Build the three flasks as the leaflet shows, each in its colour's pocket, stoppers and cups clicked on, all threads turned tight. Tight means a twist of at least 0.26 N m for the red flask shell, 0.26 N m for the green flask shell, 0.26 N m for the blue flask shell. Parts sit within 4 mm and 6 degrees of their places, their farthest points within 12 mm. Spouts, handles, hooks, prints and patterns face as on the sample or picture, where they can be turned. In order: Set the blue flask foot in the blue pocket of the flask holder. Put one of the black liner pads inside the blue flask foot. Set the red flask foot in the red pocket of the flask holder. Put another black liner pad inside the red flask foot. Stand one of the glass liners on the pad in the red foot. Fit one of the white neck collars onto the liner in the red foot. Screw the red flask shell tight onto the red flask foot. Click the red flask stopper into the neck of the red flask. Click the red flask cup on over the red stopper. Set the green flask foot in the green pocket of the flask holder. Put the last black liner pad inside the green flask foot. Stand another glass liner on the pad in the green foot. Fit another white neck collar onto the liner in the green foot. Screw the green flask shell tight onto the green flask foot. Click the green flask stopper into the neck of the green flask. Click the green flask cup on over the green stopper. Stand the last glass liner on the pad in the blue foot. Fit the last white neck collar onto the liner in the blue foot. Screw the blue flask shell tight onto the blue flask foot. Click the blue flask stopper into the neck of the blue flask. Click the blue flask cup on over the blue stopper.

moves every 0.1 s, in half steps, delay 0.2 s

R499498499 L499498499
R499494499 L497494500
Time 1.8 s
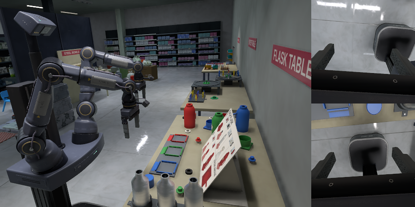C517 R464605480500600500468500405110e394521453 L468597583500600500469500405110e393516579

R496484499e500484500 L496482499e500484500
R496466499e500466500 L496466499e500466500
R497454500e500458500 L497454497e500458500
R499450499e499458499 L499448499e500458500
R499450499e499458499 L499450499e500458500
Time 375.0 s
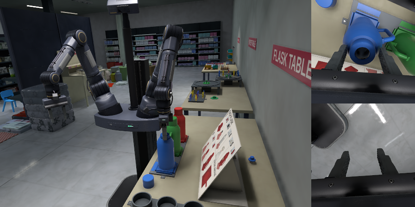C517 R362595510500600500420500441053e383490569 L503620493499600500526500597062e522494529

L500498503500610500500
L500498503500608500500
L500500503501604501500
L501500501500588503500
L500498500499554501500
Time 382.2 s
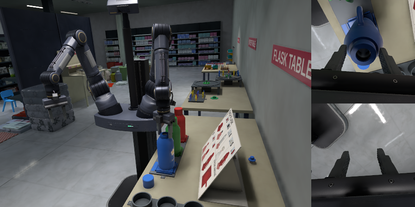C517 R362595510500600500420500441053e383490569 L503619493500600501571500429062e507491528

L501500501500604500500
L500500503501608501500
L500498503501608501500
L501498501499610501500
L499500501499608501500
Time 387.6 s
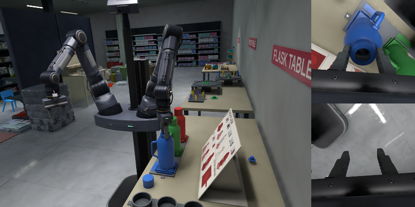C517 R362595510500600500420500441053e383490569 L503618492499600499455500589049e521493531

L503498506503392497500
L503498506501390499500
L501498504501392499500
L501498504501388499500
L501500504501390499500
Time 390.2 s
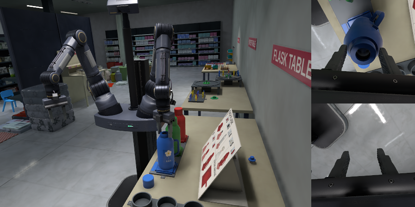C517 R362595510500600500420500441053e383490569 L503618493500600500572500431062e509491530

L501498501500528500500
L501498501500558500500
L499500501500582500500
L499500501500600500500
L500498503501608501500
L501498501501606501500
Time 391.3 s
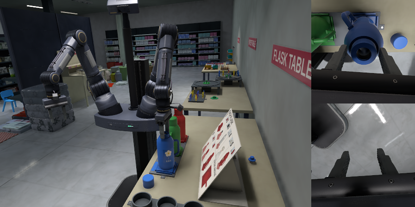C517 R362595510500600500420500441053e383490569 L503618493500600500452500412062e515492530

hold
hold
L500500500500500500481
hold
hold
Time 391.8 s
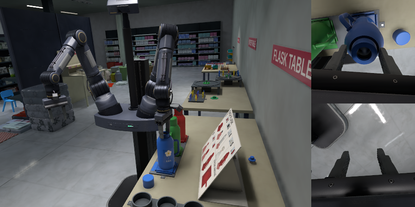C517 R362595510500600500420500441053e383490569 L503618493500600500450500413062e515492530

L500498503
hold
hold
hold
hold
L500494503500492500490
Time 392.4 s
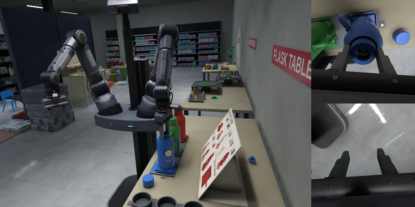C517 R362595510500600500420500441053e383490569 L503618493500600500450500413049e515492530

L500490503500484500500
L500490503
L501492501
hold
L499496501
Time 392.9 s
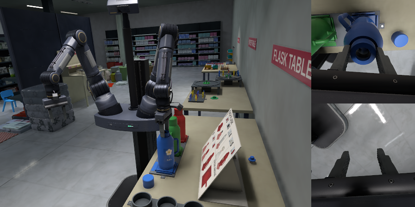C517 R362595510500600500420500441053e383490569 L503616493500600500456501410049e516492532

L499498501
hold
hold
hold
L500498503500474500500
L500498503499446499500
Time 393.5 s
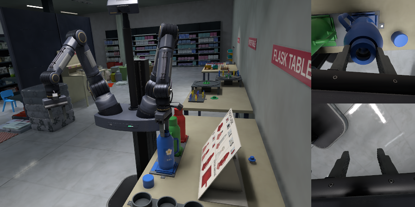C517 R362595510500600500420500441053e383490569 L503616493500600500456501410049e516491532

L500498503499420499500
L500498503500402500500
L501498501500394500500
L501498501499396499500
L500498503499412499500
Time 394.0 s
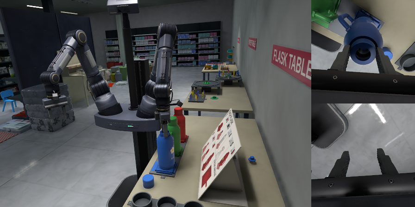C517 R362595510500600500420500441053e383490569 L503616493500600501531501405049e514491532

L500498503499434499500
L501500501499464499500
L500502500
L500504500
L501506501
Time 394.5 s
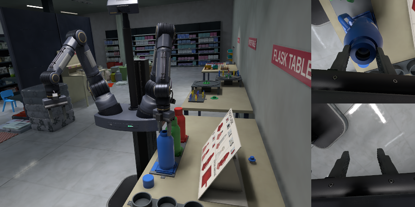C517 R362595510500600500420500441053e383490569 L503617493500600500573500432049e511491532

L501506501
L501506501
hold
hold
L500500503500524500500
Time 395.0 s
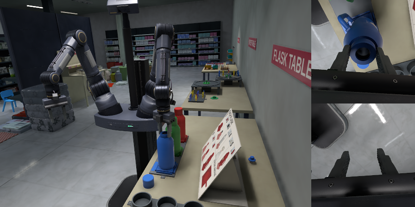C517 R362595510500600500420500441053e383490569 L503618493500600500573500432049e510491530

L500500503500552500500
L500500503500580500500
L500500503500600500500
L500500503500608500500
L500500503500610500500
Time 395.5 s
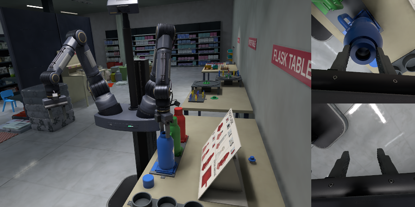C517 R362595510500600500420500441053e383490569 L503618493500600500526500404049e513491530

L500500503501610501500
L500500503503608500500
L500500503503608500500
L500500503503610500500
L501500504503610500500
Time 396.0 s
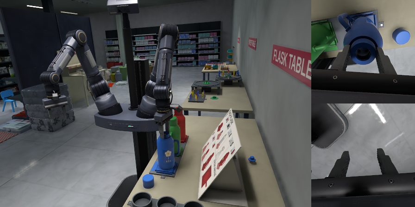C517 R362595510500600500420500441053e383490569 L503618492501600499431500428049e516492530

L500500506503612500500
L500500506503612500500
L501500504503608500500
L501500504503610500500
L501500504503610497500
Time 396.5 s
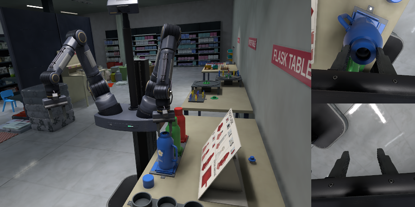C517 R362595510500600500420500441053e383490569 L503618492500600499403500523049e519493531

L501500504503608497500
L501500504501610499500
L500500503501608499500
L501500501501608499500
L501500501501610499500
